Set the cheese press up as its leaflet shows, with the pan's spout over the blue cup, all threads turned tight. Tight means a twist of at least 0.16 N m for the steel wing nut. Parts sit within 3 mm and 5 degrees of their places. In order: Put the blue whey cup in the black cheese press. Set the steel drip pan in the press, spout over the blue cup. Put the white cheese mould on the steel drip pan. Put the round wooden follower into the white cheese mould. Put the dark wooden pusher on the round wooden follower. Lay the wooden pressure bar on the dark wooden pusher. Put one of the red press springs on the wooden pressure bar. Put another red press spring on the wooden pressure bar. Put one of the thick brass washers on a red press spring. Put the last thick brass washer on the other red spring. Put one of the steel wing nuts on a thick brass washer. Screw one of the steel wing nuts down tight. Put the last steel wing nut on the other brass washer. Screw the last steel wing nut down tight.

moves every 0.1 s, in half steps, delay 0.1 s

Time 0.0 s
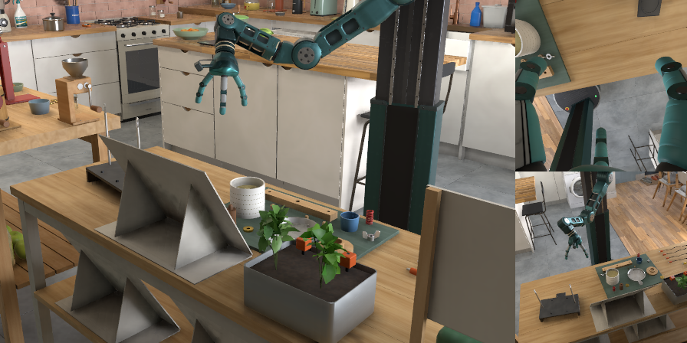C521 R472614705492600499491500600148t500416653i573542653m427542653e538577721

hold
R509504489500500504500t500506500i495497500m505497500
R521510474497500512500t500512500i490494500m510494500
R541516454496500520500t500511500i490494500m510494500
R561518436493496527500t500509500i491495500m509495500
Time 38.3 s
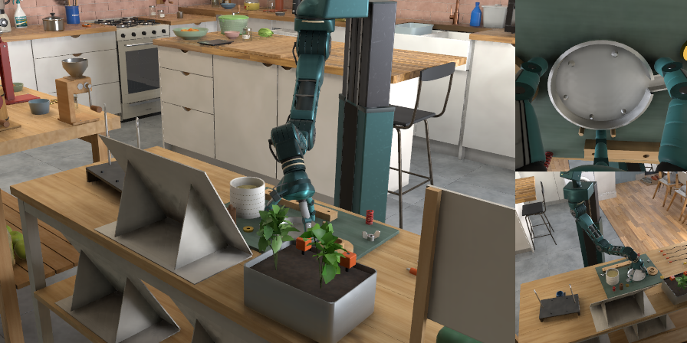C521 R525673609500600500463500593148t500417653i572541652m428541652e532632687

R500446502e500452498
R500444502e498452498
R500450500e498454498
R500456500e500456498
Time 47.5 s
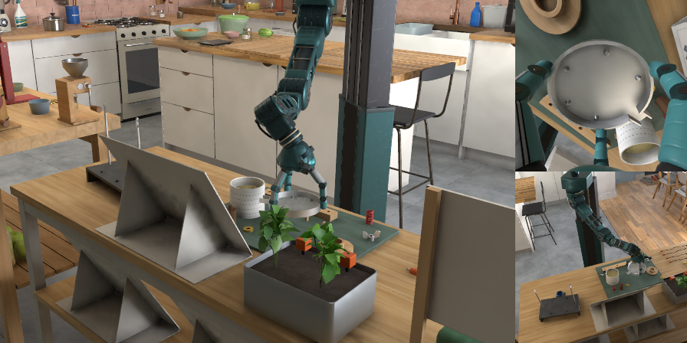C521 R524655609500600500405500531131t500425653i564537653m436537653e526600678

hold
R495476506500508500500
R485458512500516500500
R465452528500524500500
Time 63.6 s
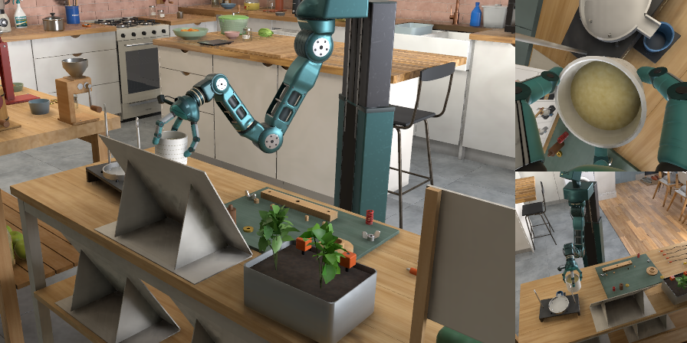C521 R428644694460589477567546558100t500441652i552530653m452528653e504648733

R396496529500516502500t500526498i456480488m542484488
R398504517500514502500i456480489m542484488
R399508505502510502500i456480489m543484488
R416510495502506502500i455480488m543484488
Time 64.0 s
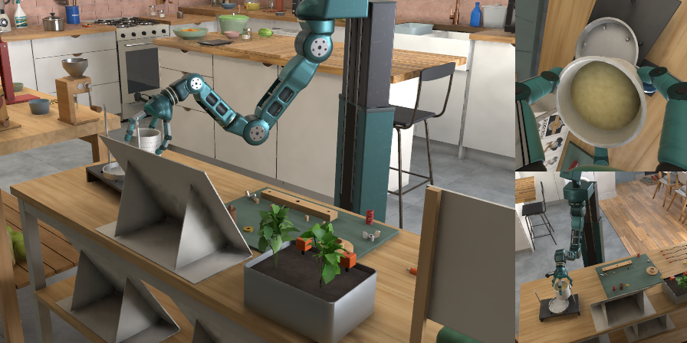C521 R406645699458589481573546551100t500441652i552530653m452528653e493640733

R441510489i455480488m543484488
R467508490i456481489m543484488
Ri456481489m543484488
Rt500525498i455481488m543485487
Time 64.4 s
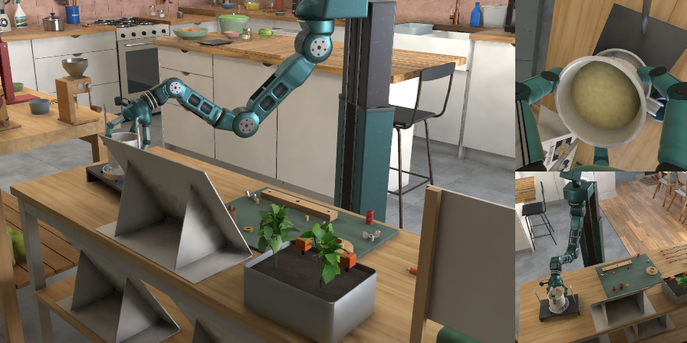C521 R394648698457589483574545550100t500441652i552530653m452528653e488635732

Ri455481488m543485487
R502496498i455481488m543485487
R500500498500500496500i456481489m543485488
R500506496503500490500t500524499i456482489m543485488
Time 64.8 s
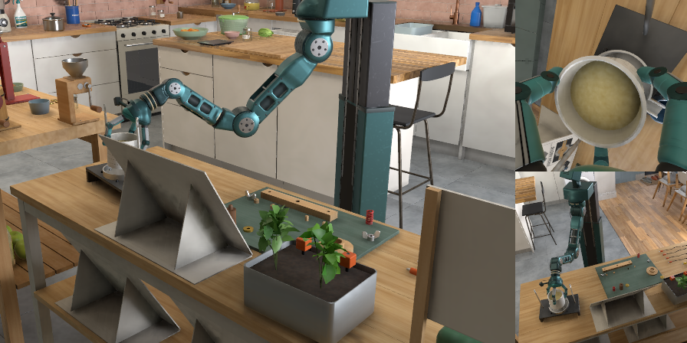C521 R394648698457589483574546550100t500441652i552530653m452528652e488635732

R500512498503500488500i455482489m544485488
R502524498503500492500i455481489m544486488
R502526500500500496500i454481488m544486488
R502522500i455481488m544486488
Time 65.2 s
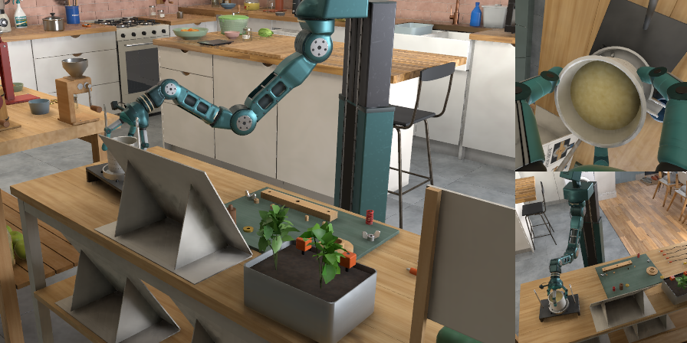C521 R394652697463592484577539550100t500440652i552530653m452528653e487634731

R502512502i455481488m544486487
Ri455482488m544486487
Rt500524499i454481488m544486488
Ri454481488m544487488
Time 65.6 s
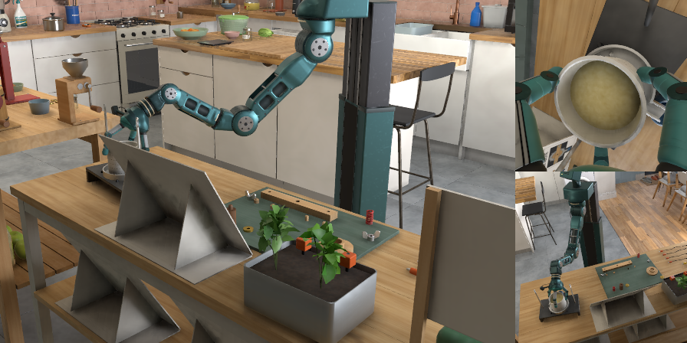C521 R394654697463591484577540550100t500440652i552530653m452528652e487635732

Ri454481488m544487488
R500496500500500500500t500523499i454482488m544487488
Ri454481487m544487487
Ri454482487m544487487
Ri454482488m545487487
R502496500500500500500i454482488m545487487
Ri454482488m545487487
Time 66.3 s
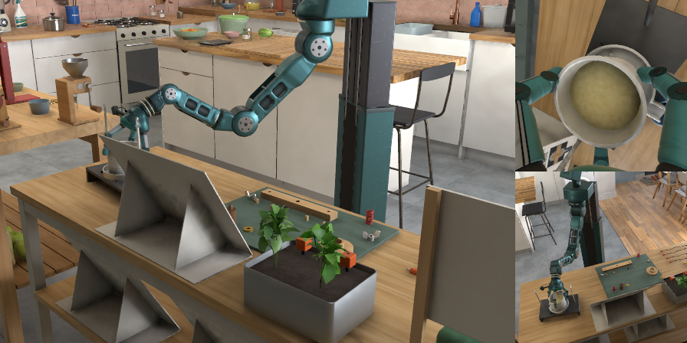C521 R394654697463591483577541550100t500440652i552530653m452528652e488635732

Rt500522499i454482488m545488487
Ri454482488m545488487
R500500500t500516500i468485494m533490493
Rt500505500i490496500m510497499
Rt500499500i501500500m499500500
Rt500499500i501501500m499501500
Rt500498500i501501500m499501500
Rt500498500i501501500m499501500
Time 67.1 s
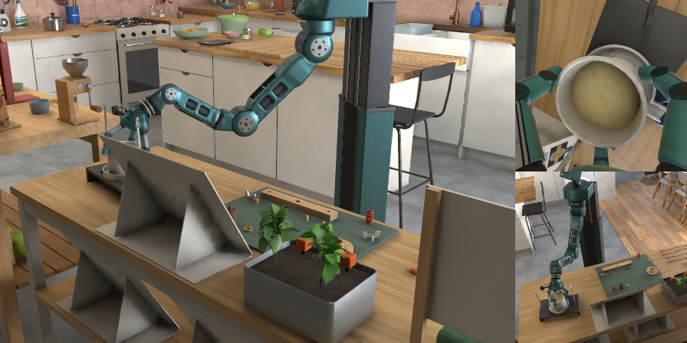C521 R394654697463591483577541550108t500436652i555532652m449530652e488635732

Rt500496500i503502500m497502500
hold
Rt500499500i501501500m496502500
Ri499500500m497502500
R500496500
R500480500502500498500t500501501
R500458500
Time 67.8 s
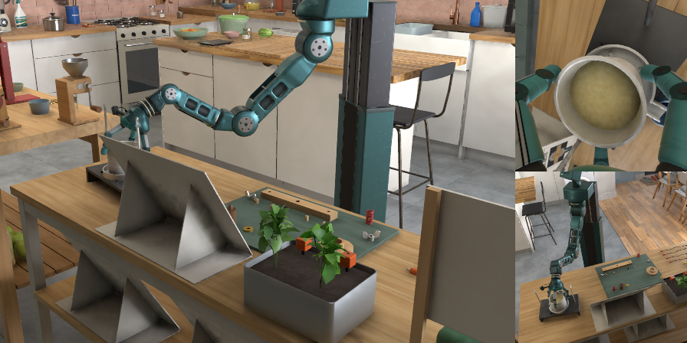C521 R394654697463591483577540550112t500435652i556532652m445532652e487634731

R500434500
R506422503t500504500i497498500m503498500
R529428513t500509500i492496500m508495500
R558448523t500511500i490494500m510494500
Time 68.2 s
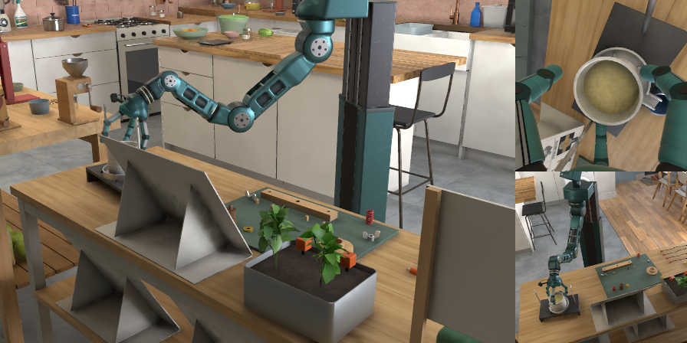C521 R395640698463592484577540550109t500437653i554531652m446531652e483630731

R585488516500498500500t500509500i490494500m510494500
R600522501500494498500t500506500i490494500m510494500
R607540482502490498500t500504500i490494500m510494500
R604542465502486498500t500504500i490494500m510494500
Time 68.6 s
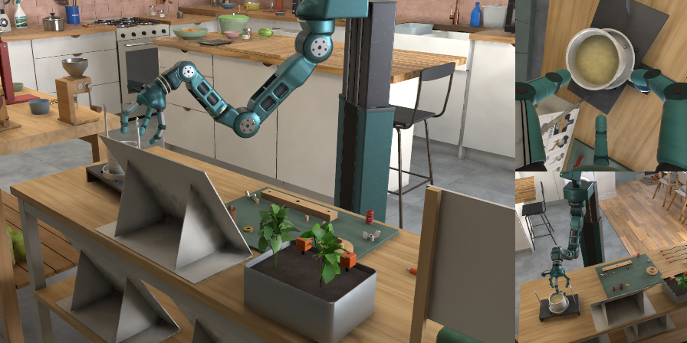C521 R413638700463591483575540552083t500448653i543525652m458524652e494641732

R600542451500482498500t500508500i491495500m504497500
R597538444500480498500t500512500i496497500m504497500
R593534440500478500500t500501500m502499500
R590530436500476500500t500508498i488493497m514492497
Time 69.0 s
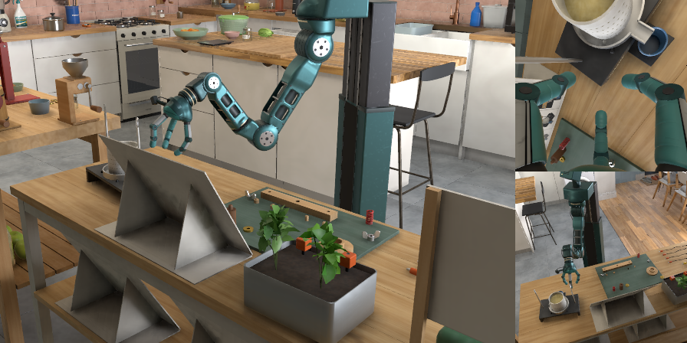C521 R434646689466592479568540562064t500458653i534519653m465520653e509649730

R588528429498474500500t500503500i499499500m502499500
R587526427498474500500t500509499i492495498m508496498
R585524425498474500500t500502501i505503501m495503501
R585522425498474502500
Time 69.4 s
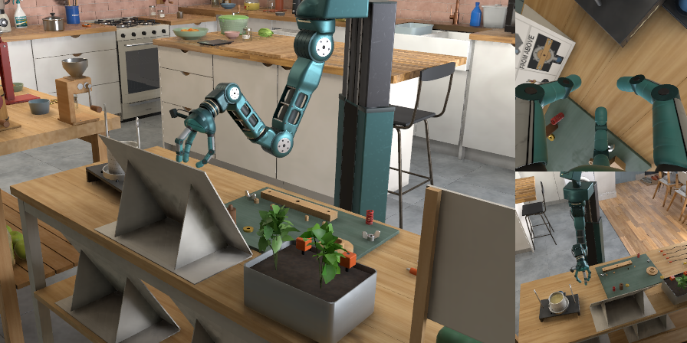C521 R452652674469591473555541573051t500463652i528516651m472516651e520654729

R583520423496472504500i505503501
R581518423496472504500
R581516421494474503500
R581514421491474505500
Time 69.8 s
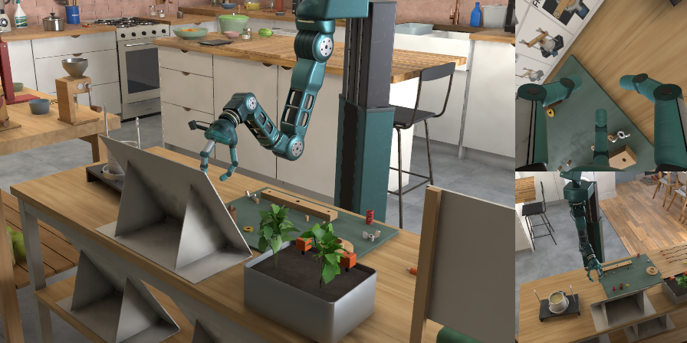C521 R470656657473590465539543581058t500463653i532519652m468519652e528656728

R581514421489474505500
R581512421487474507500
R581510421485476506500
R581512421483476506500
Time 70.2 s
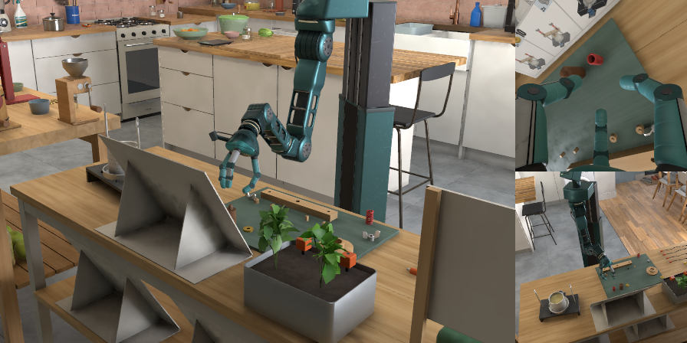C521 R487659640476585454521551583058t500463653i532519652m468519652e534657727

R581510421483476506500
R581508421483478504500
R581504421488480503500
R581504421496480502500
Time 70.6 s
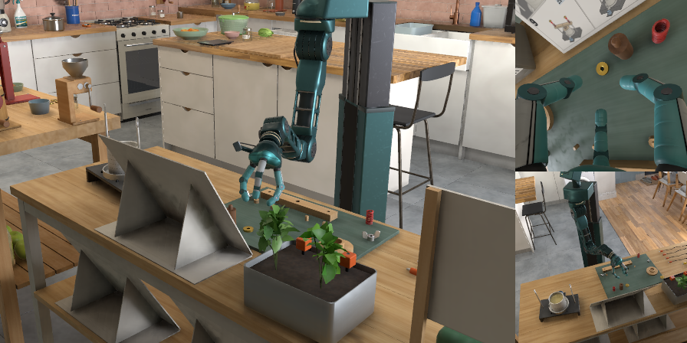C521 R504661623481579441506560579058t500463653i532519652m468519652e538656724

R581502421506482497500
R579500422517484494500
R574498428527484493500
R568498435533486494500
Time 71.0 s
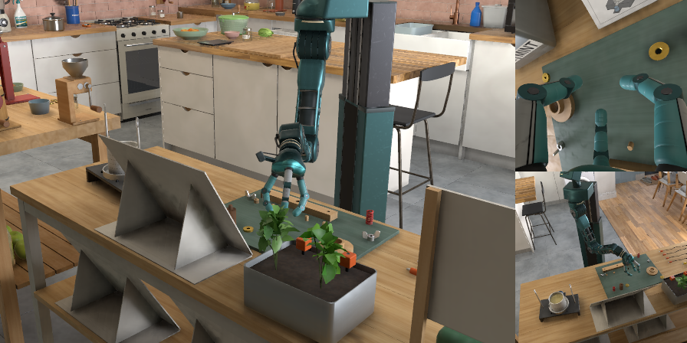C521 R522661606490583446497554584058t500463653i532519652m468519652e539650708

R561498444537490494500
R556498452539490494500
R551496453539490496500
R551496455538492498500
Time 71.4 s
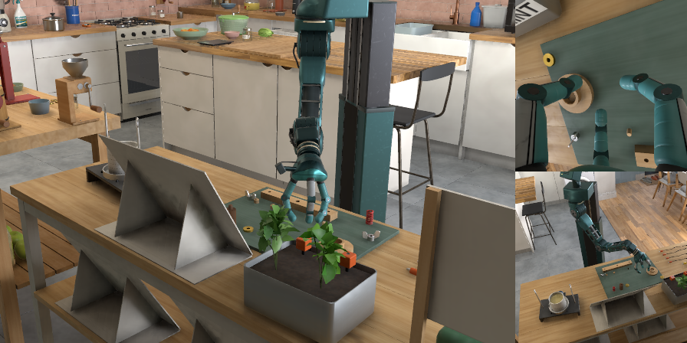C521 R534662595497595470491530595058t500463653i532519652m468519652e541635687

R551498457536492498500
R551498461532492500500
R546500467524492499500
R539504476516494500500
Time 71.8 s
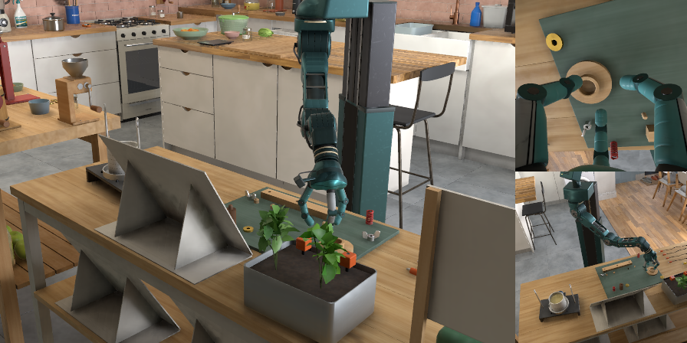C521 R545661587499600495486505599058t500463653i532519652m468519652e545613671

R523504489508496499500
hold
R500500500500500500500
hold
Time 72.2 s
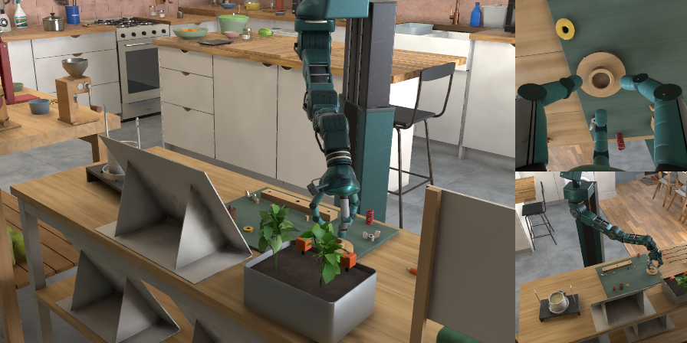C521 R549662585500600501484499599058t500463653i532519652m468519652e546606668

R500500500
R500504500
R498514500
R498526500498500500500
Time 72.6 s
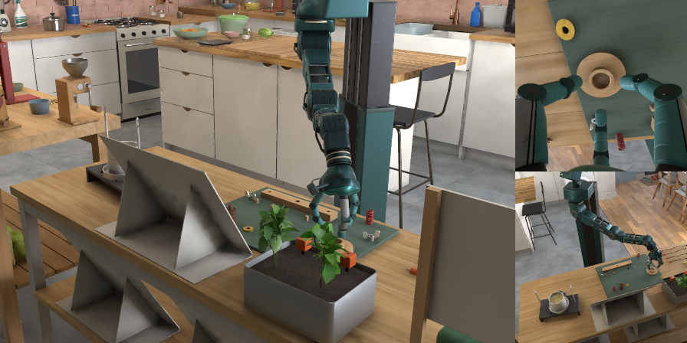C521 R549662585500600501484499599058t500463653i532519652m468519652e546606668

R498538502
R500542502
R500534500
R500526500
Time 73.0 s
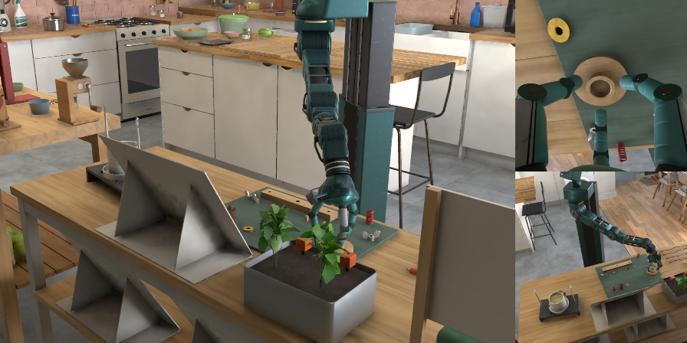C521 R549670585500600500484500599058t500463653i532519652m468519652e546606668

R500514500
hold
hold
R500502500t500503499i499499500m501499500
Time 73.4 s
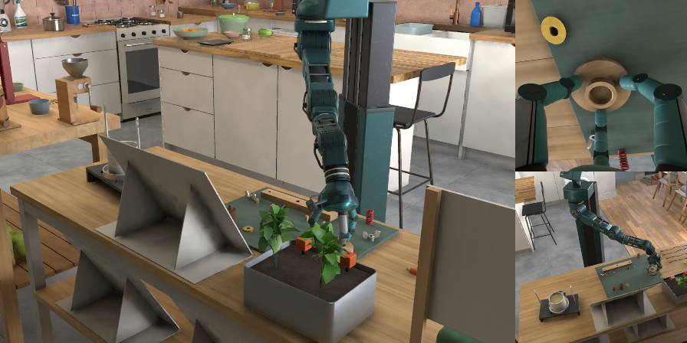C521 R549672585500600500484500599058t500463653i532519652m468519652e546606668

Rt500506500i496498500m504498500
hold
Rt500504500i496498500
Rt500505500i496498500m504498500
Rt500505500i496498500m504498500
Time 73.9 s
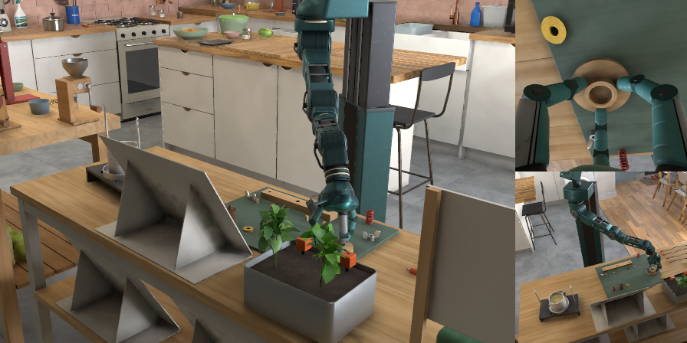C521 R549672585500600500484500599048t500469652i528516652m471517652e546606668

Rt500505500i496498500
Rt500500499i496498500m504498500
Rt500499500i501500500m504498500
hold
Rt500507499i493496498m506497498
Rt500513495i485491494m513493494
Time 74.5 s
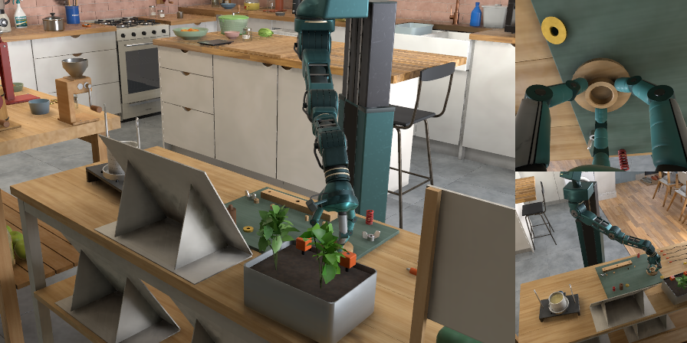C521 R549672585500600500484500599040t500472653i525515652m476514652e546606668

Rt500518493i478487490m520489490
hold
R500498500
R494482503498500500500i480489491
R485462508494502499500
R471456521490504501500
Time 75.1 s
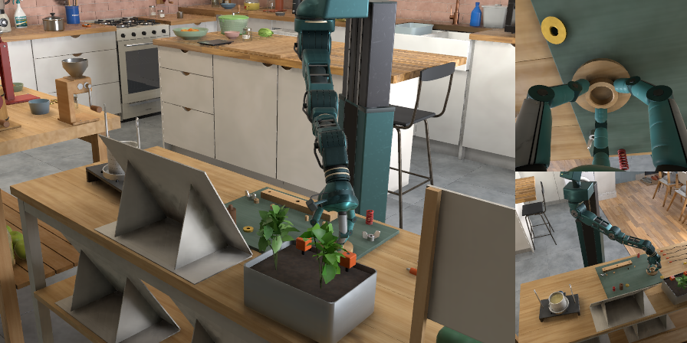C521 R548670585500600499484501599038t500474652i524514652m476514651e545611670

R462456532488504501500
R455460539486504500500
R445460546482506500500
R435462557476508501500
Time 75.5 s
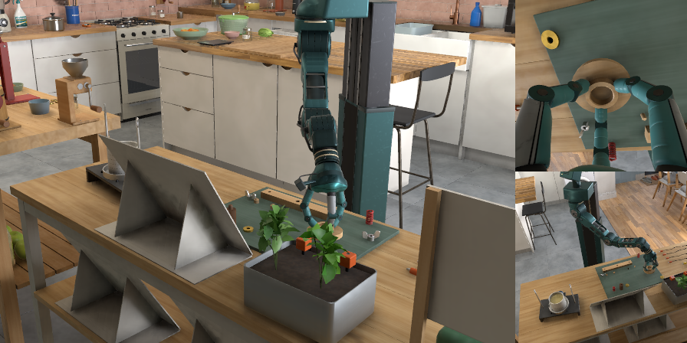C521 R540661592499599489487511598038t500474652i524514652m476514651e541627680

R428462566472510503500
R423464576467512504500
R423466580467512506500
R423468580467512508500i479490490
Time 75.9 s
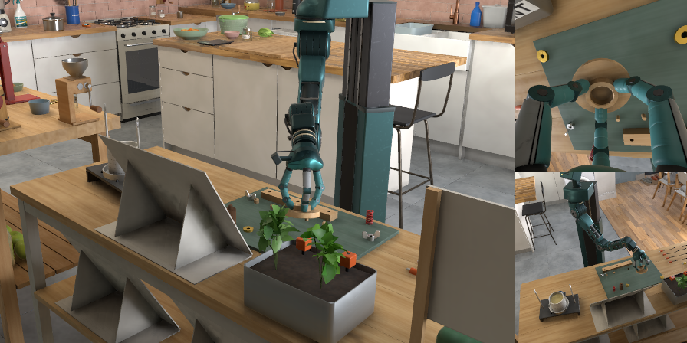C521 R525653606495594467494533594038t500474652i524514652m476514651e536643697

R423470578471514511500i479490490
R425474578475516511500i479490490
R425474580479516510500i479490491
R423474580483516510500i479490490
